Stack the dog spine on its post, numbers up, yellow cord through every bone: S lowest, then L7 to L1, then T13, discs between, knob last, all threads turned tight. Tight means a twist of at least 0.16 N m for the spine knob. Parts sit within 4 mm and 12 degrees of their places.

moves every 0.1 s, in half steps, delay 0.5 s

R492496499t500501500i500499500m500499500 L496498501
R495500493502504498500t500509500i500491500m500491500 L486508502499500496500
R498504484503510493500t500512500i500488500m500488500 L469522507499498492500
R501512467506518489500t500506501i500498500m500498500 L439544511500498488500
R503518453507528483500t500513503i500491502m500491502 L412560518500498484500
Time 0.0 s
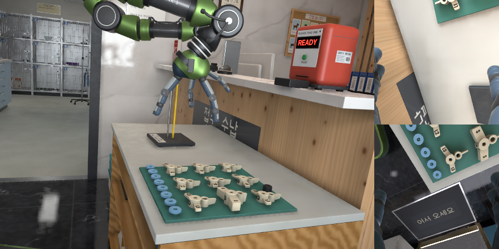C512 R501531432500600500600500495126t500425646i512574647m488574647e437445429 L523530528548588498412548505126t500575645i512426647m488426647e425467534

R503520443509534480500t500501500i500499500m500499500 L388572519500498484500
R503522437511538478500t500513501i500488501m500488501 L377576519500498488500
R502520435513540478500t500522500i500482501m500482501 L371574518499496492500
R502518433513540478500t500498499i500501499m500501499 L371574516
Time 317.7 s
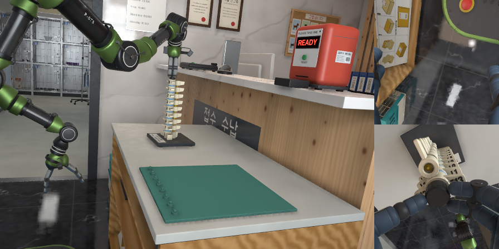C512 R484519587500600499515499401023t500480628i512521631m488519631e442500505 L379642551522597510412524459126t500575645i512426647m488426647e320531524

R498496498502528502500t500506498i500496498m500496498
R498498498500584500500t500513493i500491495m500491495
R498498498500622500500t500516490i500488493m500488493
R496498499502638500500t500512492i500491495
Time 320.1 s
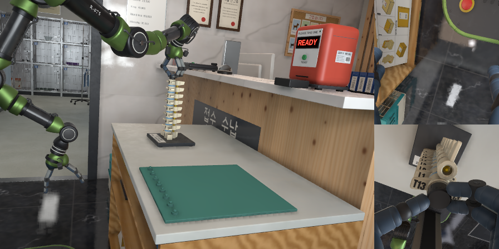C512 R484519587501600500575499434018t500484626i512519630m488518630e449488508 L379642551522597510412524459126t500575645i512426647m488426647e320531524

Rt500510495i500492496m500492496
R495496497t500509496
Ri500493497m500493496
Rt500508497
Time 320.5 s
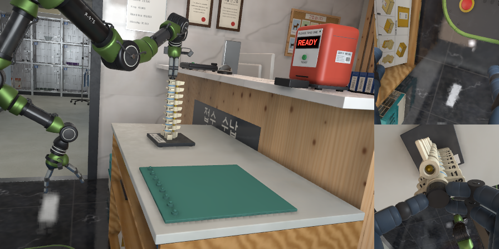C512 R484519587500600499509499400018t500483628i512518630m488516630e443500505 L379642551522597510412524458126t500575645i512426647m488426647e320531524

R497498496m500493497
hold
Rt500508496
hold
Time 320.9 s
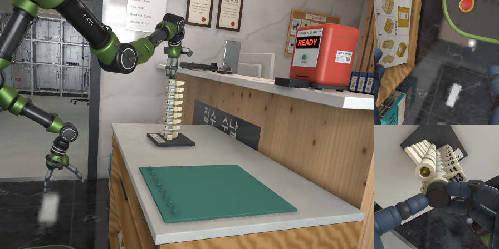C512 R484519587500600500484500401018t500482628i512518630m488516630e440502504 L379642551522597510412524459126t500575645i512426647m488426647e320531524

R497498496500498500500t500505498i500496498m500496498
R495498497500494500500t500501500i500499500m500499500
R495498495500476500500t500499500i500501500m500501500
R495498495500436498500t500497500i500503500m500503500
R495498495500398498500
R497498496500372500500m500503500
R500498498500360502500
R502496500500358502500
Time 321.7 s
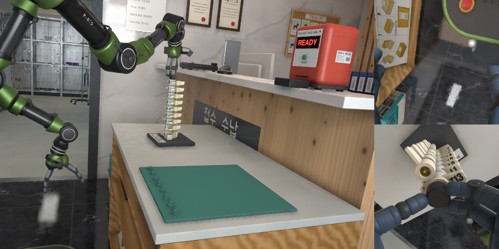C512 R484519587500600500485500401018t500482629i512519630m488516631e440502504 L379642551522597510412524459126t500575645i512426647m488426647e320531524

R500496500502374502500t500501501i500498500m500499500
R496496499502418502500t500503499i500497499m500496499
R496496499502478502500t500501501i500498500m500498500
R497496496502546502500t500503499i500498499m500497499
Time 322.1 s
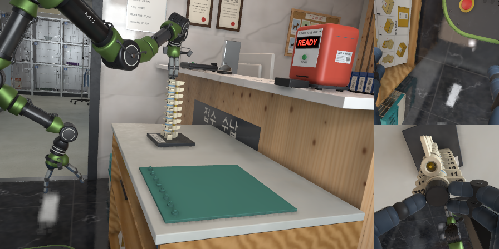C512 R484519587501600499529499404024t500479629i512521631m488519631e444498505 L379642551522597510412524458126t500575645i512426647m488426647e320531524

R500498498500598500500t500508495i500493497m500493496
R497498496500628500500t500513492i500489495m500489494
R495498497502640500500t500511493i500492496m500491495
R495496497502644500500i500491496
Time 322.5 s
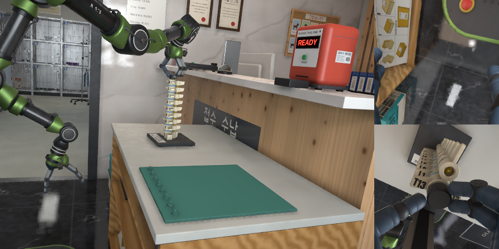C512 R484519587501600499584499445023t500480629i512520630m488519631e449485509 L379642551522597510412524458126t500575645i512426647m488426647e320531524

R495496497504626499500t500506497i500494498m500495498
R495496497504582499500t500501500i500499500m500499500
R495496497504522499500t500499500i500501500m500502500
R495496497502454500500t500498500i500503500m500503500
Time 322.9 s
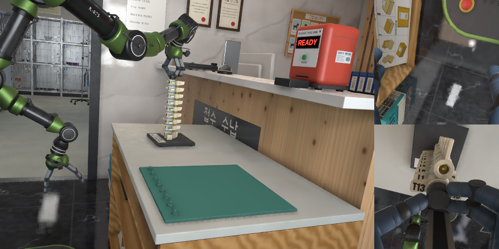C512 R484519587501600499558499419018t500482628i512519630m488517630e447493507 L379642551522597510412524459126t500575645i512426647m488426647e320531524

R495498497500404498500
R498498498500374498500
R500498498502362500500i500499500
R502496500502358502500i500499500
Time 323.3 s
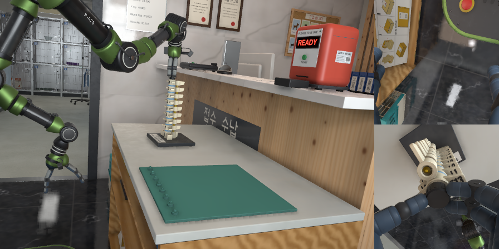C512 R484519587500600499493499400019t500482628i512519630m488516630e441501504 L379642551522597510412524458126t500575645i512426647m488426647e320531524

R500496498503374504500t500503502i500496501m500497501
R498496498503418504500i500496501
R498496498502478502500t500503499i500497499m500497499
R498498498500546500500t500509494i500492496m500493496
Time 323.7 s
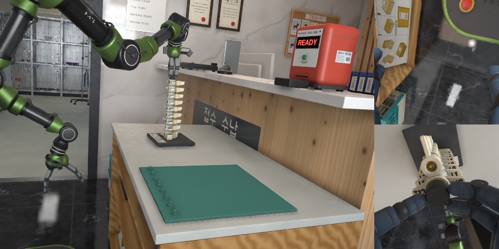C512 R484519587501600499529498404023t500480628i512521630m488519630e444498505 L379642551522597510412524459126t500575645i512426647m488426647e320531524

R498498498500598500500t500512491i500490494m500490494
R498498498500628500500t500509494i500493496m500491495
R495496497502640500500t500507497i500493498m500491497
R495496497502642500500t500508496i500493497m500491496
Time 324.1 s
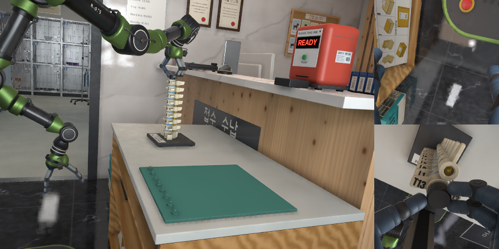C512 R484519587500600500584500445021t500481629i512520631m488518631e450485509 L379642551522597510412524459126t500575645i512426647m488426647e320531524

R495496497504626499500t500505498i500496499m500494498
R495496497504582499500t500501499i500499499m500500499
R495496497504522499500t500499499i500501499m500503500
R495498497502454498500t500499499i500503499m500504500
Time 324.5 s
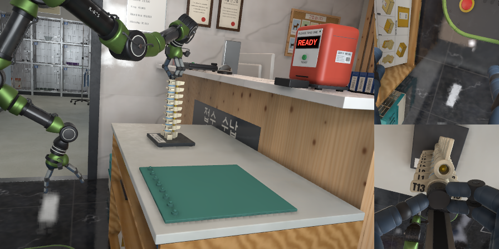C512 R484519587500600499558499418018t500483628i512518630m488518630e447493507 L379642551522597510412524458126t500575645i512426647m488426647e320531524

R497498496500404498500
R498498498500374498500i500501500
R500498498500362500500m500501500
R500496498502358502500
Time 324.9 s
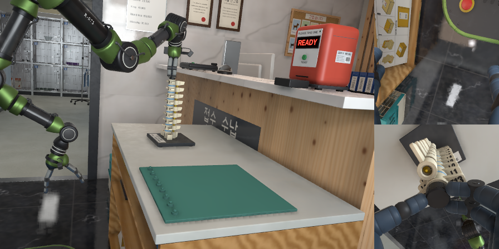C512 R484519587500600499493499400019t500482628i512518630m488516630e441501504 L379642551522597510412524458126t500575645i512426647m488426647e320531524

R500496498503374504500t500500502i500501501m500499501
R498494498503418504500t500504499i500497499m500496499
R498496498502478502500t500510494i500491496m500491496
R498496498500546500500t500517489i500486493m500486493
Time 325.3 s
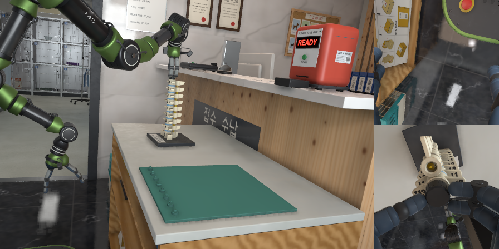C512 R484519587501600499529499404023t500480628i512521630m488520630e444498505 L379642551522597510412524459126t500575645i512426647m488426647e320531524

R498498498500598500500t500514491i500487494
R497496496500628500500t500511495i500489496m500489495
R497496496502640500500t500508497i500490496m500490495
R497498496502644500500m500489495
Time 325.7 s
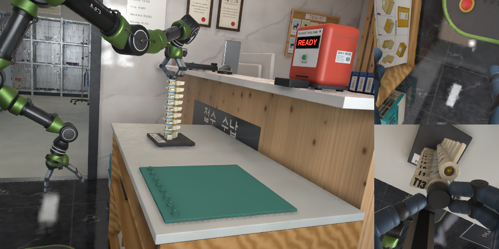C512 R484519587500600500584499445022t500481629i512521630m488519630e450485509 L379642551522597510412524458126t500575645i512426647m488426647e320531524

R495498497504628499500t500510495i500489495
R495498497504588499500i500490495
Rm500491496
Rt500509496i500491496
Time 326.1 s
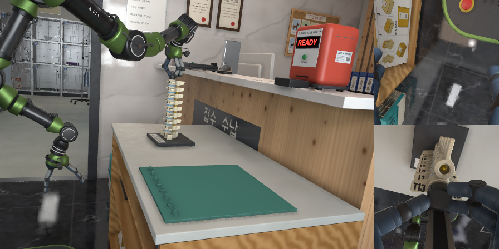C512 R484519587501600499558499419017t500484626i512519630m488518630e447493507 L379642551522597510412524458126t500575645i512426647m488426647e320531524

Ri500492496m500492496
Rt500508496
R497498496t500508496m500493496
hold
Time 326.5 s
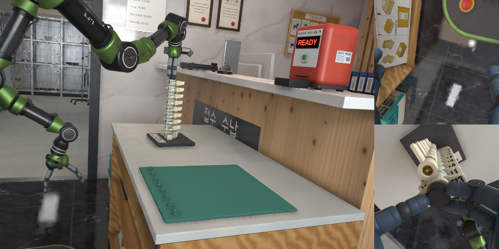C512 R484519587500600500492500400017t500483627i512518630m488517630e441501504 L379642551522597510412524458126t500575645i512426647m488426647e320531524

hold
hold
hold
R497498496
